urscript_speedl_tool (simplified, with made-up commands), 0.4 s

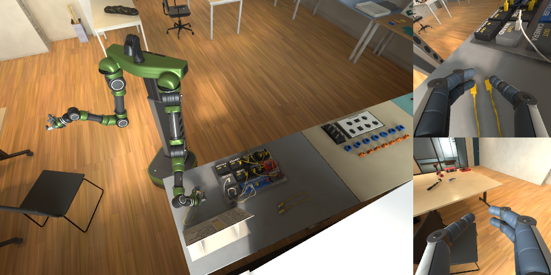R -1173 1171 1010, -92 34 21, 19 -8 98, 25, tips 0 -21 146, 12 20 147, -12 20 147. L -53 1445 599, 35 56 75, 75 30 -58, 24, tips 0 21 146, 12 -20 146, -12 -20 147. Base. Camera 1520, -1 80 60, 100 1 0

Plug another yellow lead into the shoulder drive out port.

right: speedl(in_tool([0.000, 0.000, 0.000, 0.00, 0.00, 0.00]), a=5)
right: rq_move(205)
right: set_thumb([0.000, 0.000, 0.000])
right: set_index([0.000, 0.000, 0.000])
right: set_middle([0.000, 0.000, 0.000])
left: speedl(in_tool([-0.008, 0.000, 0.006, 0.00, 0.01, 0.03]), a=5)
left: rq_move(205)
left: set_thumb([0.000, 0.000, 0.000])
left: set_index([0.000, 0.000, 0.000])
left: set_middle([0.000, 0.000, 0.000])
set_base([0.000, 0.000, 0.000])
